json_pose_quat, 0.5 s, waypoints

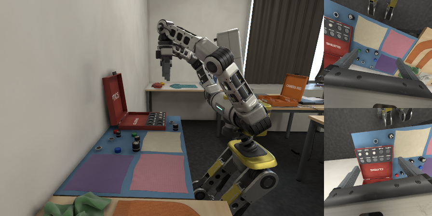R 356 -299 326, 0 0 -100, 0 100 0, 110. L 402 27 377, 0 0 -100, 0 100 0, 110. Base. Camera 493 874 466, -8 -96 -28, -100 9 0
{"right": {"position": [0.356, -0.299, 0.326], "rotation": [0.000, -0.001, 1.000, 0.002], "gripper": 0.110}, "left": {"position": [0.402, 0.027, 0.377], "rotation": [0.000, 0.001, -1.000, 0.000], "gripper": 0.110}, "base": [0.000, 0.000, 0.000]}

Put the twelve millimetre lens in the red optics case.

{"right": {"position": [0.357, -0.298, 0.326], "rotation": [0.000, -0.001, 1.000, 0.001]}, "left": {"position": [0.402, 0.028, 0.377], "rotation": [0.000, 0.001, -1.000, 0.001]}, "base": [0.000, 0.000, -0.101]}
